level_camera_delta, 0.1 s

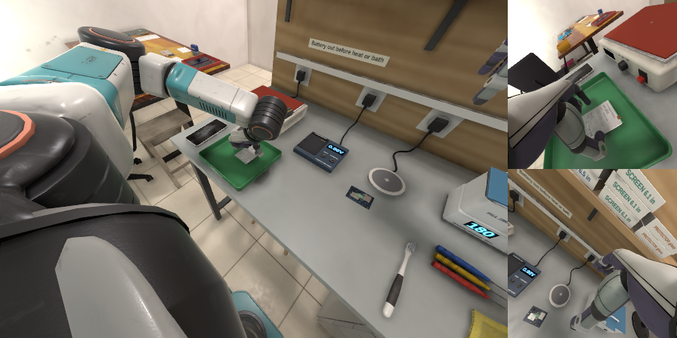R 359 117 268, 0 100 0, 70 0 72, 93, tips 15 -10 122, 21 103 119, 4 105 123, -13 105 119, -28 101 98. L -15 407 416, 11 99 10, 72 -1 -70, 31, tips 16 -12 112, 16 -85 113, 7 -32 74, -8 -29 68, -18 -31 59. Camera 444, 0 78 63, 100 0 0

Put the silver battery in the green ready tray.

R500500502 L501467502500500500501t500501500i499501500m500498510r500499504l500500507
